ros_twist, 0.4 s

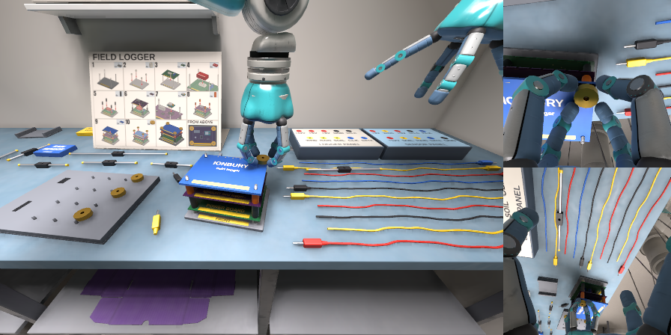R 472 -300 205, -2 15 -99, -82 56 10, 116, tips 0 -65 123, 96 0 109, 0 65 123, -96 0 109. L 437 -22 102, 0 1 -100, 61 -79 0, 29, tips 0 21 123, 21 0 123, 0 -22 123, -21 0 123. Base. Head 0 34. Camera 165 0 263, 82 0 -57, 0 -100 0

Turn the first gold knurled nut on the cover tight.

right_twist: {linear: {x: 0.000, y: 0.000, z: 0.000}, angular: {x: 0.00, y: 0.00, z: 0.00}}
right_gripper: {position: 0.116}
right_thumb: {thumb_x: 0.000, thumb_y: 0.000, thumb_z: 0.000}
right_index: {index_x: 0.000, index_y: 0.000, index_z: 0.000}
right_middle: {middle_x: 0.000, middle_y: 0.000, middle_z: 0.000}
right_ring: {ring_x: 0.000, ring_y: 0.000, ring_z: 0.000}
left_twist: {linear: {x: 0.001, y: -0.001, z: 0.000}, angular: {x: -0.01, y: -0.02, z: 1.93}}
left_gripper: {position: 0.021}
left_thumb: {thumb_x: 0.000, thumb_y: -0.011, thumb_z: 0.000}
left_index: {index_x: -0.016, index_y: 0.000, index_z: 0.002}
left_middle: {middle_x: 0.000, middle_y: 0.014, middle_z: -0.001}
left_ring: {ring_x: 0.009, ring_y: 0.000, ring_z: 0.002}
cmd_vel: {linear: {x: 0.000, y: 0.000}, angular: {z: 0.000}}
head: {pan: 0.00, tilt: 0.00}
